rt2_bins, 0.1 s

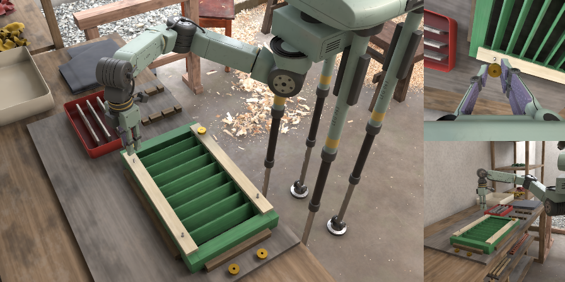R 750 -66 156, -1 0 -100, -25 97 0, 25. Base. Camera 1007 747 981, -39 -59 -71, -83 56 0

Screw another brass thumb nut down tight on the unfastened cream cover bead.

0 127 128 125 128 128 128 254 128 128 128
